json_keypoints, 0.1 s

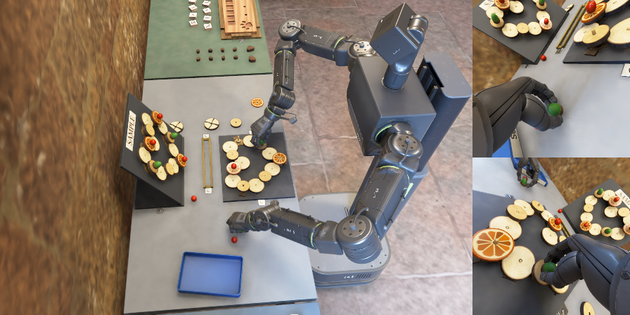R 423 -98 53, 0 1 -100, 86 51 0, 17, tips 13 22 104, 20 49 104, 5 53 105, -9 36 47, -19 35 42. L 530 241 17, 0 0 -100, -87 49 0, 25, tips 13 -21 104, 20 -58 105, 5 -58 105, -8 -34 55, -18 -33 49. Base. Camera 598 868 1259, -5 -60 -80, -100 7 1
{"right": {"points": [422.4, -98.9, 172.8, 406.8, -107.6, 52.7, 438.2, -88.9, 52.8], "thumb": [13.0, 21.8, 104.4], "index": [19.6, 49.4, 104.5], "middle": [5.0, 52.6, 105.2], "ring": [-8.9, 36.2, 47.3], "little": [-18.8, 34.9, 42.4]}, "left": {"points": [530.2, 241.6, 137.2, 510.9, 252.3, 17.1, 549.7, 230.4, 17.2], "thumb": [12.8, -20.8, 104.4], "index": [20.1, -57.9, 105.3], "middle": [4.8, -57.9, 105.1], "ring": [-8.1, -33.7, 55.4], "little": [-18.2, -32.5, 49.4]}, "base": [0.0, 0.0, 0.000]}

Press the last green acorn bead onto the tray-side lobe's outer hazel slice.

{"right": {"points": [422.4, -99.4, 172.2, 406.0, -108.5, 52.2, 438.6, -89.1, 52.2], "thumb": [13.0, 20.9, 104.4], "index": [19.1, 50.7, 104.5], "middle": [5.0, 54.5, 105.1], "ring": [-9.0, 36.3, 47.2], "little": [-18.6, 34.9, 42.3]}, "left": {"points": [530.0, 241.7, 137.1, 514.2, 250.5, 17.1, 546.2, 232.4, 17.2], "thumb": [12.8, -24.7, 104.4], "index": [20.1, -52.9, 105.3], "middle": [4.8, -52.9, 105.1], "ring": [-8.1, -33.7, 55.6], "little": [-18.0, -32.7, 49.3]}}
